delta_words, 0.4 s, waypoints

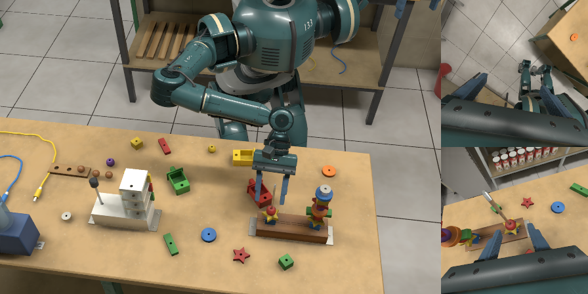R 130 1003 709, -11 77 -63, -98 0 18, 54. L 562 738 1180, 0 100 0, -93 0 -36, 110. Base. Camera 1114, 0 75 66, 100 0 0

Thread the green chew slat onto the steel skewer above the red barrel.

R left 85 up 15 away 29 cw 17 open 28 L right 0 B500500500
